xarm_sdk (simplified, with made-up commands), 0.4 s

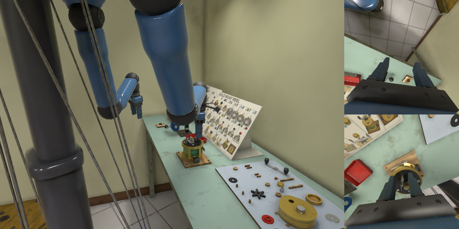R 503 84 133, 0 0 -100, -64 -77 0, 35. L 390 504 163, 10 10 -99, 2 99 10, 64. Base. Camera -166 -581 527, 58 76 -30, 79 -61 -3
right.set_servo_cartesian([503.2, 84.2, 133.1, -179.9, 0.0, -39.5])
right.set_gripper_position(315)
left.set_servo_cartesian([389.8, 504.3, 162.7, 174.1, 5.9, 178.1])
left.set_gripper_position(581)
base.move(0.0, 0.0, 0.0)

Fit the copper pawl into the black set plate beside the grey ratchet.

right.set_servo_cartesian([505.3, 74.3, 182.5, -179.8, -0.1, -40.0])
right.set_gripper_position(279)
left.set_servo_cartesian([389.6, 504.2, 163.0, 174.1, 5.9, 178.1])
base.move(0.0, -0.1, 0.0)
